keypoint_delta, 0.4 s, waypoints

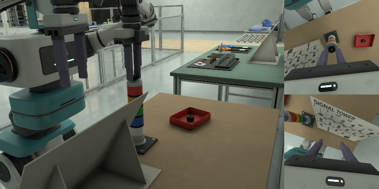R -187 176 664, 0 100 0, -30 0 -95, 76. L -38 232 876, -1 100 0, 65 0 76, 29. Base. Camera 1265, -1 33 95, 100 4 0

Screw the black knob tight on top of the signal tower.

R501501500 L502499499529500486473500513 B500500500
